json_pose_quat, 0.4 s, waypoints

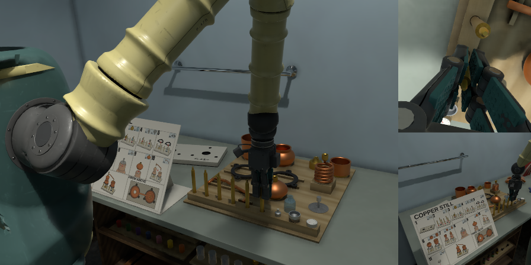R 567 -355 861, -1 0 -100, 100 6 -1, 5. Camera -267 -781 1397, 74 58 -34, 60 -80 -6
{"arm": {"position": [0.567, -0.355, 0.861], "rotation": [0.004, -0.685, -0.728, 0.002], "gripper": 0.005}}

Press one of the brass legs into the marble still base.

{"arm": {"gripper": 0.000}}
